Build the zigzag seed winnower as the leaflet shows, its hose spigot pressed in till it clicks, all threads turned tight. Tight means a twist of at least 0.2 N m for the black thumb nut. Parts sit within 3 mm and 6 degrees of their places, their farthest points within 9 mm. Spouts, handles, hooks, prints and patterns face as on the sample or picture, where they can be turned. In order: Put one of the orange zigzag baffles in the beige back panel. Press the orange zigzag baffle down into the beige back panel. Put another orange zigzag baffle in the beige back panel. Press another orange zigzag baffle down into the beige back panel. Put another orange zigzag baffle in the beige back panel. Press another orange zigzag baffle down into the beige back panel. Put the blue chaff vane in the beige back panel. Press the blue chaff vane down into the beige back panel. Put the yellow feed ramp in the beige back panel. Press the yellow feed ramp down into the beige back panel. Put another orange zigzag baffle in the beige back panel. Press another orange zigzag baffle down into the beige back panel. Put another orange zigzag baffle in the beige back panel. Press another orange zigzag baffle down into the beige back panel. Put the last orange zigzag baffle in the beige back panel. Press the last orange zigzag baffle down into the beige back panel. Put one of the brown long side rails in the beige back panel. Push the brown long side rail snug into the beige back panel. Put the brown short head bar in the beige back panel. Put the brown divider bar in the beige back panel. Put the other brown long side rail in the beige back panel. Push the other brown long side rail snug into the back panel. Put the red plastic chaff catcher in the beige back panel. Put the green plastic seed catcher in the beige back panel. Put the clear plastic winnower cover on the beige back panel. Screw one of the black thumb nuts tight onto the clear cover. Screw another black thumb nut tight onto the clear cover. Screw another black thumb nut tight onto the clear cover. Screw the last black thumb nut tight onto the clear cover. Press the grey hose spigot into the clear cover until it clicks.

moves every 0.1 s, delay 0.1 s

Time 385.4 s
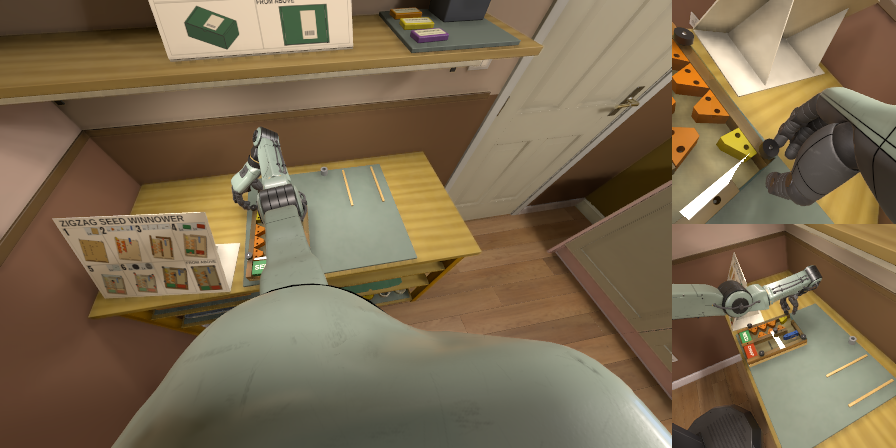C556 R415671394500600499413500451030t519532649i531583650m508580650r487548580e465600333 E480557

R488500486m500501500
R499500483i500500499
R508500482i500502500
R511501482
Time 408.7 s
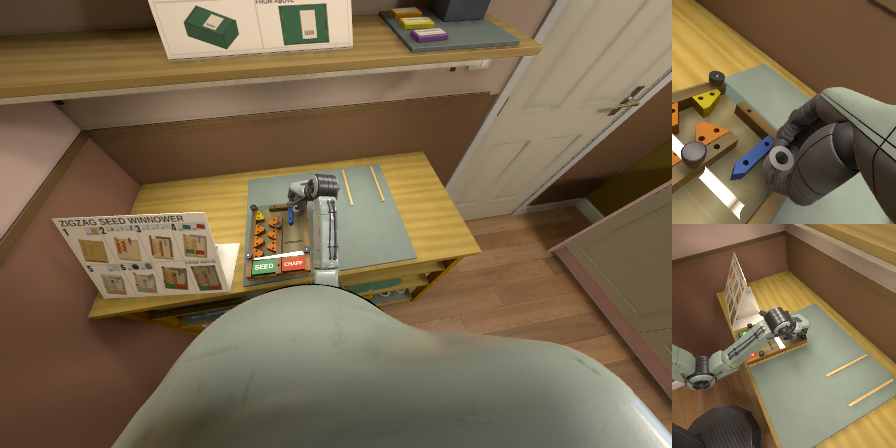C556 R461670384482598493456498590022t520535648i531577649m508574648r486551567e492652285 E480557

hold
R500500500
R500499500
Rt502527491i498487496m499489496
Rt502522494i498489497m500492497
Rt502521494i498490497
hold
Rt501516496i499492498m500494498
Rt500506499i500497499m500498499
Rt500500499i500501500m499500500
R499500500499500500500t500500499m500501500
Rt500500499i500501500m500501500
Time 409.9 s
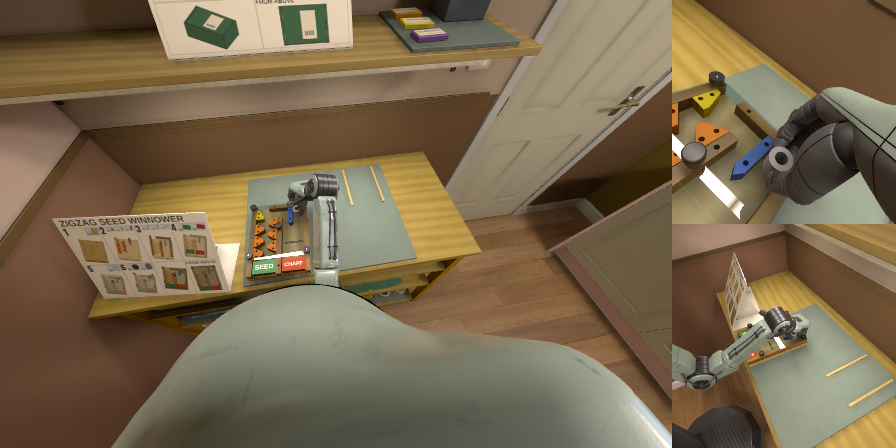C556 R461670384482598493456498590025t520533648i531578650m508575649r486551567e492652285 E480557

Rt501500500i500501500m500501500
R500499499499500499500t500498500i500503500m500503500
R500494499t500494500i500506500m500509500r500499504
R500487500t500491500i500510500m500514500r500499506
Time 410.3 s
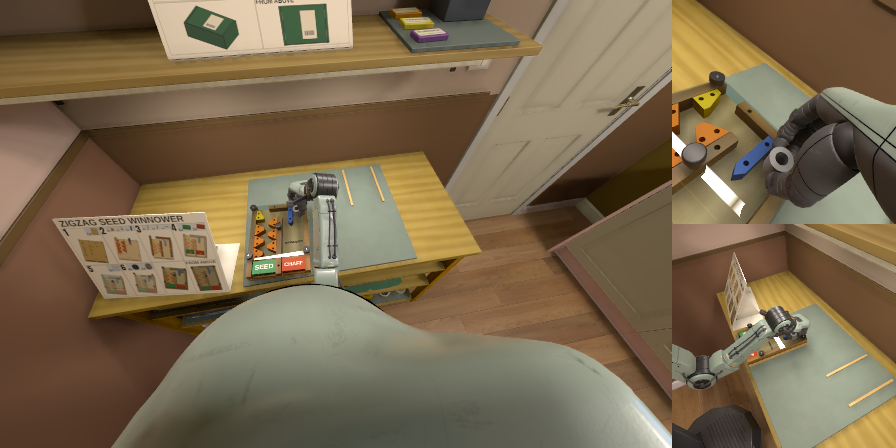C556 R461670383482598492456500590029t520531648i531580650m508578649r486551567e492651286 E480557

R500476501t500490500i500511500m500513500r501499506
R501465500t500492500i500509500m500509500r501499507
R501459500501500501500r500499506
R500458500r500499505
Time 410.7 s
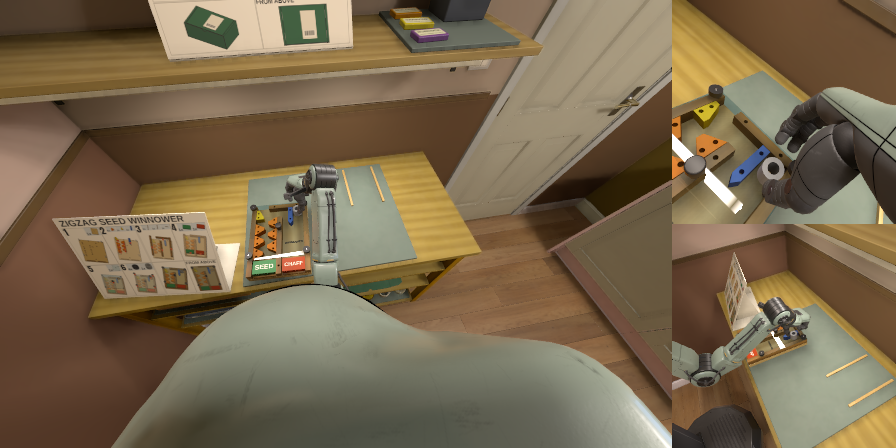C556 R461657383482598492456499590054t520520648i531593650m508593649r487550576e492649292 E480557

R500461500501499501500
R499466500r500499501
R500478500
R500488500
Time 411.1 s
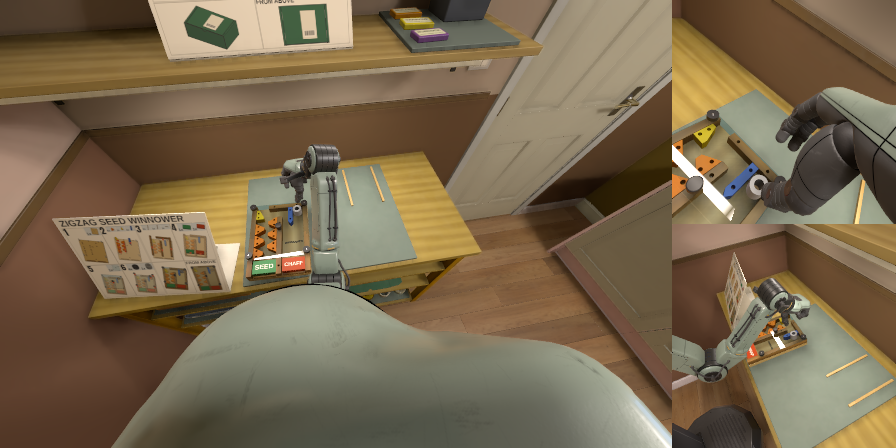C556 R461641384481598494456497590056t520518648i531594650m508594649r486549579e492644299 E480557

hold
R500499500
hold
hold
